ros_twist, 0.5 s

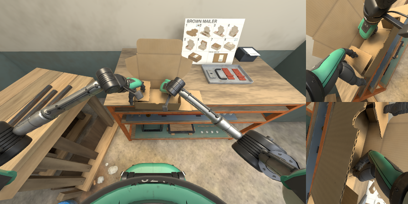R 558 -113 16, 38 -54 -75, 62 75 -23, 0, tips 14 34 124, 20 46 122, 5 50 123, -12 50 120, -28 51 109. L 473 83 86, 7 4 -100, -87 49 -4, 87, tips 15 3 124, 24 -96 126, 6 -103 125, -10 -40 66, -21 -39 60. Base. Head 0 46. Camera 133 1 495, 59 0 -81, 0 -100 0

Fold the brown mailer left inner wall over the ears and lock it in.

right_twist: {linear: {x: 0.000, y: 0.000, z: 0.000}, angular: {x: 0.00, y: 0.00, z: 0.00}}
right_gripper: {position: 0.000}
right_thumb: {thumb_x: 0.000, thumb_y: 0.000, thumb_z: 0.000}
right_index: {index_x: 0.000, index_y: 0.000, index_z: 0.000}
right_middle: {middle_x: 0.000, middle_y: 0.000, middle_z: 0.000}
right_ring: {ring_x: 0.000, ring_y: 0.000, ring_z: 0.000}
right_little: {little_x: 0.000, little_y: 0.000, little_z: 0.000}
left_twist: {linear: {x: 0.029, y: 0.019, z: 0.001}, angular: {x: 0.09, y: 0.05, z: -1.03}}
left_gripper: {position: 0.051}
left_thumb: {thumb_x: 0.000, thumb_y: -0.027, thumb_z: 0.000}
left_index: {index_x: 0.000, index_y: 0.028, index_z: 0.000}
left_middle: {middle_x: 0.001, middle_y: 0.027, middle_z: 0.000}
left_ring: {ring_x: 0.000, ring_y: 0.000, ring_z: 0.000}
left_little: {little_x: 0.000, little_y: 0.000, little_z: 0.000}
cmd_vel: {linear: {x: 0.000, y: 0.000}, angular: {z: 0.000}}
head: {pan: 0.00, tilt: 0.00}
